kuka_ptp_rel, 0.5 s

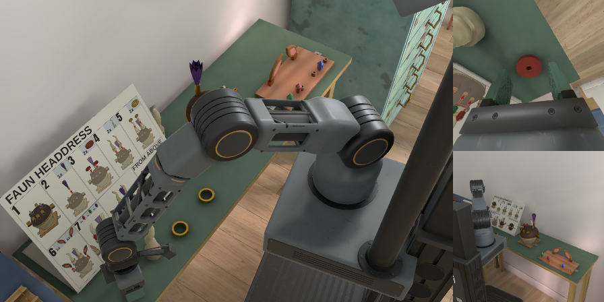R joints -43 58 85 0 37 -5, 437 351 38, 0 0 -100, -74 67 0, 62. Torso joints 517. Base. Camera 32 754 1152, 24 -58 -78, -92 -38 0

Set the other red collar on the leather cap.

PTP_REL {A1 -0.06, A2 3.28, A3 -1.92, A4 0.00, A5 -1.26, A6 0.06}
GRIP(53.6)
